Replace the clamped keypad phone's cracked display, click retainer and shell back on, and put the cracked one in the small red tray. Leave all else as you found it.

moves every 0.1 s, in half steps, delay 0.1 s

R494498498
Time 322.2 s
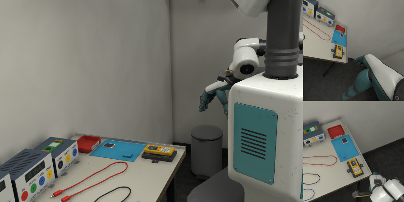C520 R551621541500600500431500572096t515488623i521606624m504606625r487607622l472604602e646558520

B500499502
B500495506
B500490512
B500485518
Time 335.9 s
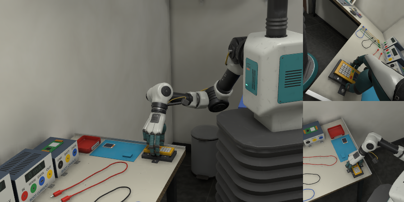C520 R500665561500600500466500406055t515512624i524582625m506581625r490540566l479539560e567639625

hold
Rt500506500i500495500m500495500
hold
Ri500495500m500495500
Rt500504500i500499500m501500500
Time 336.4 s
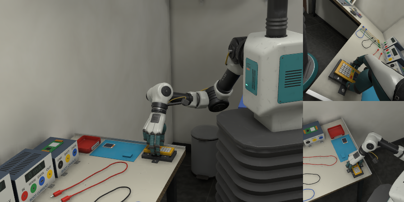C520 R499665561500600500466500406046t515517624i524578625m506578625r490540566l479539560e567639625

Rt500499500
Rt501520496i499490498m500490497r500500498l500500499
Rt503539487i498479495m499479493r500500497l500500497
Rt506552476i497471492m499473490l501500497
Rr500500497
Rt506551475i498471491m499472489r500500497l501501498
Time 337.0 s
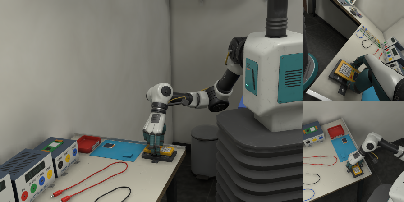C520 R499665561500600500466500406041t515520624i523576625m507576625r490540563l479539557e567639625

Rl500500498
Rr500500497l500500498
Rr500500497l500500498
R502496496
R502494496r500501497l500501498
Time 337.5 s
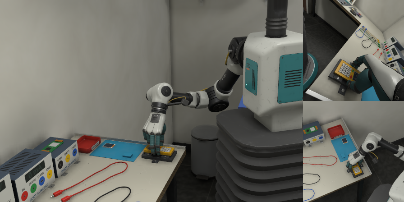C520 R499665561500600500465500406041t515520624i524576625m508576625r490540559l479540554e567639625

R502490496
R502486496
R502478496r499501499l500501499
R503470497
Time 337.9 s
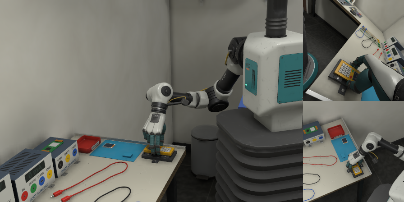C520 R499665561500600500465500406041t515520624i524576625m508576625r490541557l478541552e566639625

R503470499
R501474498t507551475r500502499l500501499
R499476497
R500480500
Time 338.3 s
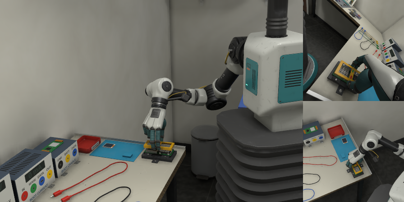C520 R500659560500600500466500406041t515520624i525575625m508576625r490542556l478542551e564637626

R500486500
R501492498
hold
hold
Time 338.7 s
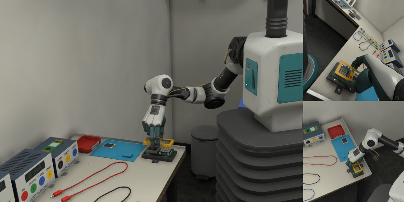C520 R500656561500600500466500406041t515520624i525575625m508576625r490543556l478542551e563636627

hold
R490498504
R475498513
R454498526
R437500536t508552474
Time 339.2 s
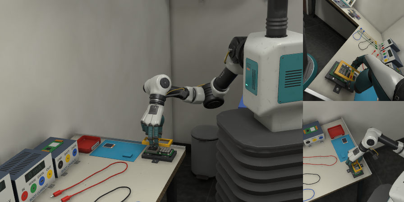C520 R497656562500600500466500406041t515520624i525575625m508576625r490543556l478542551e561636627

R422500545
R419502548
R422508545
R432514538
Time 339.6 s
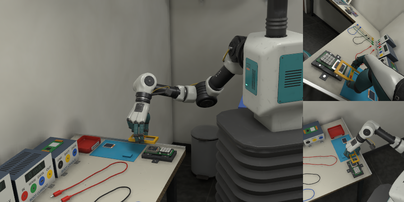C520 R482657572500600500466500406041t517520624i525576625m508576625r490543556l478542551e553634625

R452528527
R471540518
R488542508
R497534501
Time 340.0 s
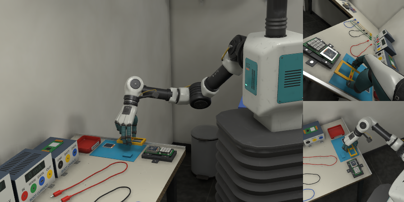C520 R470664578501600500466500406041t517520624i525576625m508576625r490543556l478542551e548634621

R503522499
R503510499t504541484i497478495m497479493
Rt501515497i499492499m499492498
Rt500499500i500501500m501501500
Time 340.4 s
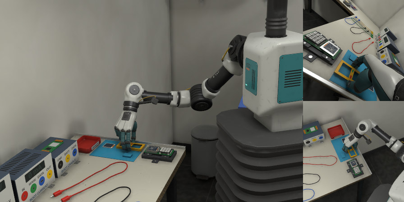C520 R470669579500600500466500406041t517519624i524576625m507576625r490543556l478542551e549635620

Rt500497500i501503500m502503500
Rt500496500i500505500m501505500
Rt499490499i500510500m499510500r500498504l501498503
Rt499492500i499507500m498510500r500499504l501497504
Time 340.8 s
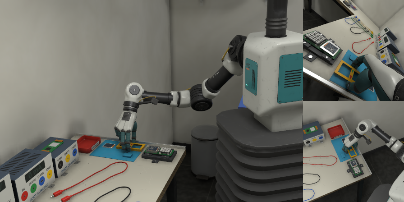C520 R470669579500600500466500406049t517515624i525580625m509580625r490543556l478542551e549635620

Rt499497500i499501500m498508500r500498507l500498504
Ri499496500m498504500r500500504l501498503
Rt499503500m499499500r500500504l501498503
Rr500500502l501499503
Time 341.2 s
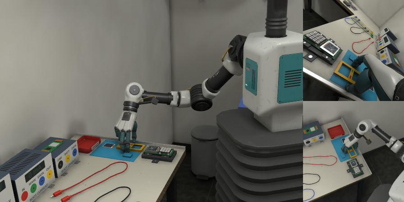C520 R470669579500600500466500406060t516510624i524583625m506589625r490541562l479539556e549635620

Rm500497500r500500502
Rr500500502
Rl500501501
R503492497r500499501
R503484497l500501501
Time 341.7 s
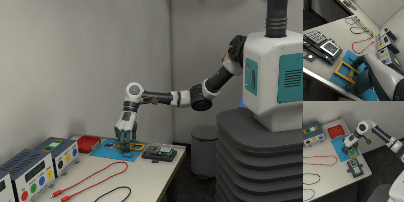C520 R470669579500600500466500406057t515512624i524582625m506586625r490541566l479539559e549635620

R501470498m500498500l500500501
R501460498m500496500
R501458498
R503466499
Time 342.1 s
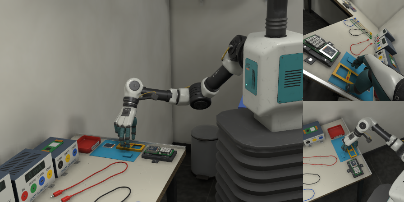C520 R470663579500600500466500406056t515512624i524582625m506583625r490540566l479539560e548634621

R503478499
hold
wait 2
Rt500499500i500501500m500499500
Rt500494501i498507501m499489497
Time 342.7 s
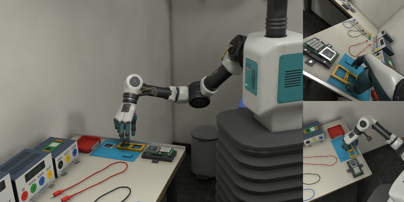C520 R470660579500600500466500406055t515512624i524582625m506582625r490540566l479539560e547633622

Rt500486501i495516501m499474482
Rt500480499i494521499m500467463
Rt500482498i493516497m501474460
Rm501487471
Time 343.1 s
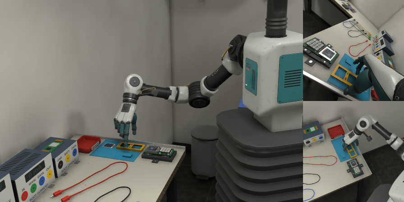C520 R470660579500600500466500406068t515492624i517603625m505548591r490540566l479539560e547633622

Ri498503499
Rm500498493
Rm500500495
Rt501513502i500488502
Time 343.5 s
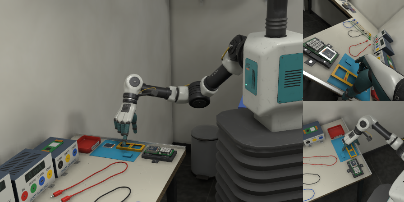C520 R470660579500600500466500406072t515488623i515606624m506543576r490540566l479539560e547633622

R504496495t501516501
R509496493t500515499i499487501
R515498489t500510493i500489492
R521498487t500511486i500489488
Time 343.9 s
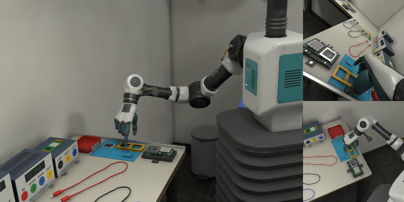C520 R471660578500600500466500406048t515504624i515592626m506543574r490540566l479539560e547633622

R521496485t500510485i501489483
R524496484t501510495i501494498l500500499
R524496484t500499499i500500498l501500500
R524496484t500504498i500496498
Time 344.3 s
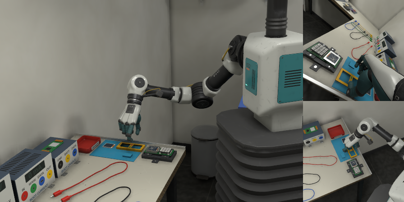C520 R476660575500600500466500406029t516517611i516579614m506543574r490540566l478539559e550634623

R521498485t500515493i502483491m500500497r500501498l500501498
R522498483t502528489i505473487r500500497l500500497
R524498484t500496498i500504498m500500499r500500499l500500499
R524498484m500500502r500500502l500500502
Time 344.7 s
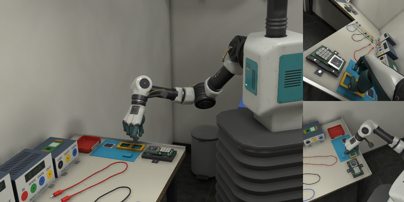C520 R480660572500600500466500406002t517534604i519559604m506543571r490540564l479539557e553635624

R524496484i497518504r500500502l500500502
R524496484m500500502r500500502
R522498483
R522498483
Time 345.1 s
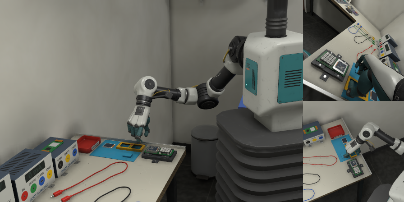C520 R485660569500600500466500406029t516516607i516577607m506543574r490540566l479539559e556635624

R524498484
R524496484
R522498483
R521500485
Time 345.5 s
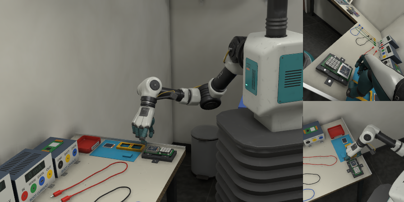C520 R490660565500600500466500406029t516516607i516577607m506543574r490540566l479539559e559637625

R521502485
R519508486
R514520488
R509530493
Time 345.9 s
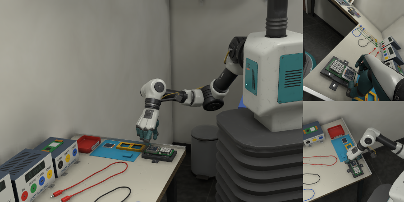C520 R494663563500600500466500406029t516516607i516577607m506543574r490540566l479539559e562638624

R503532497
R501526498
R501516498
R501508498
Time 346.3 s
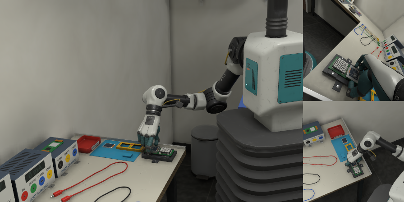C520 R494669563500600500466500406029t516516607i516577607m506543574r490540566l479539559e565640622

hold
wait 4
Rt501505499i500495500
hold
Rt501505500i500498500
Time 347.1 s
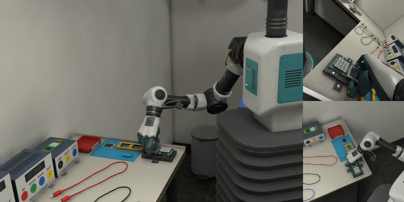C520 R494669563500600500466500406026t516518606i516576608m506543574r490540566l479539559e565641622

Rt500501500
Rt501510498i502489497m500500498r500500498l500500499
Rt501518494i503481492m500500497r500500497l501500497
Rt502524492i504476489
Rm500500497r500500497
Rm500500497r500500497l501500498
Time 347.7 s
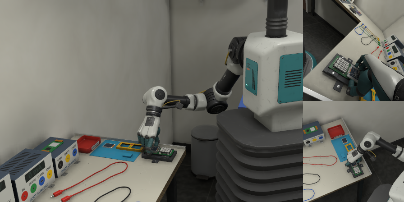C520 R494669563500600500466500406025t516519607i516576608m506543572r490540564l479539557e565640622

Rm500500497l500500498
Rm500500497r500500497l500500498
Rm500500497r500500497l500500498
R501498498
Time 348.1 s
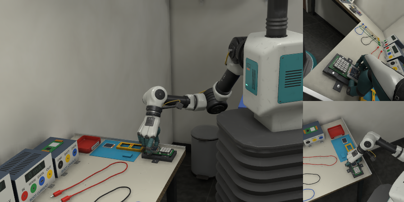C520 R494669563500600500466500406025t516519607i516576608m506544568r490540561l479539555e565640622

Rm501500497r500501497l500501498
R501496498
R501494498
R501490498t502523491m500501498r499501499l500501499
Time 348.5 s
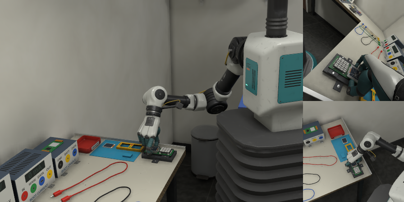C520 R494669563500600500466500406025t516519608i516576608m507544564r491541557l479540552e565640622

R501486498
R501478498
R501470498t502524489i504479490r500502499l500501499
R503470499t501520492
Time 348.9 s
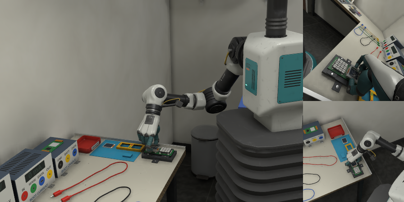C520 R494666563500600500466500406021t517523606i516574607m507545563r490542556l478541551e563639623

R501470498
R501472498
R501480498
Rt501518495
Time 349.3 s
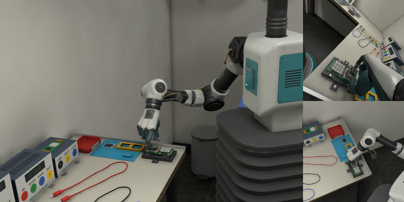C520 R494661563500600500466500406020t517524604i516574608m507545563r490543556l478542551e561638625

hold
hold
R494498484
R485498470
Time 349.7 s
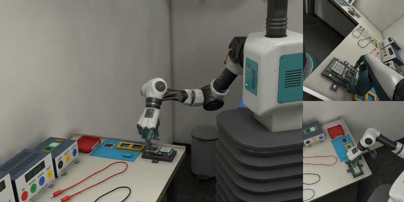C520 R493660562500600500466500406020t517524604i516574608m507545563r490543556l478542551e561638623

R472500447
R461504427t502517496i505478488
R456508419
R457514421
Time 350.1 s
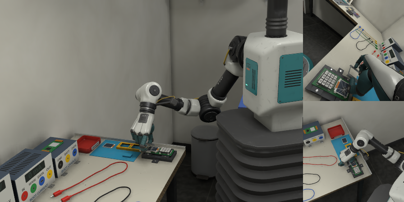C520 R486662549500600500466500406020t517524605i520574609m507545563r490543556l478542551e553646604

R468528441
R480542461
R493546482
R500540494
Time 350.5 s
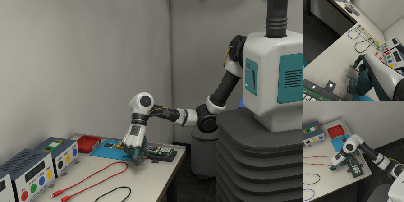C520 R480669540500600500466500406020t517524605i521574609m507545563r490543556l478542551e551649593

R503526499
R503512499t502514496i500481490
Rt500505499i499494499
R502508501t500500499i500502501
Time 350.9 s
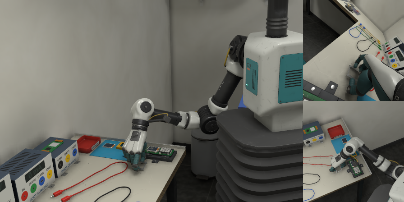C520 R481673539499600499466499406022t516522606i520573607m507545563r490543556l478542551e554650591

Rt500498500i501504501
Rt498497501i501506502
Rt498497501
hold
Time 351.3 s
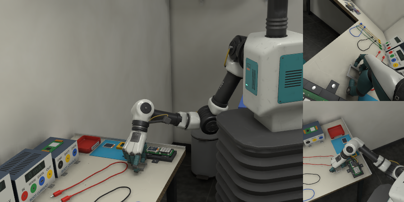C520 R481674540500600500466500406026t515519606i521577608m507545563r490543556l478542551e554650592

Rt501499500i500503501
Ri500504501
R501498498
hold
Ri500503501
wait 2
R501494498
R501486498
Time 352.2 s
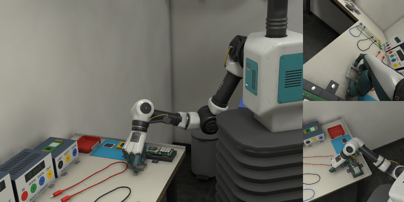C520 R481674540500600500466500406028t516518606i521579608m507545563r490543556l478542551e554650592

R503468499i500502501
R503452503t500499500i498498499m500499504r500498504l500499503
R510446517i497497499m500498507r500499504
R520450535t500500501i496494498m499499511r500498510l501497509
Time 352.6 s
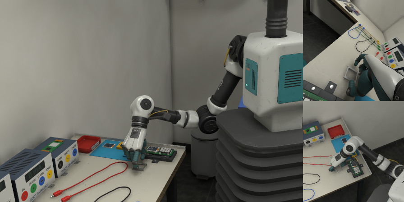C520 R481667540500600500466500406029t516518606i520581609m507544565r490542558l478541552e551649594

R532466557t500504499i497495499m499500507r500499507l501498506
R541484574t500501500i498497499m500501505l501499505
R545498580
R540504569
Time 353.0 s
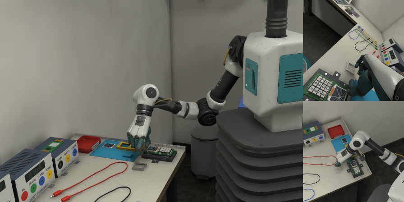C520 R488662553500600500466500406024t516520606i516575607m506543574r490541565l479539559e557643613

R528512547t500499500
R516520524
R507524509
R503522503
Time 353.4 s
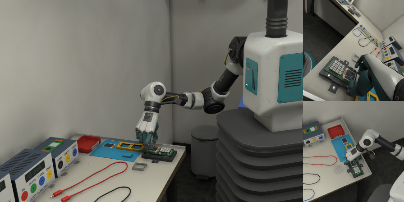C520 R493665563500600500466500406026t516519606i516575607m507544574r490541566l479539559e563640622

R501514498
R501508498
hold
hold
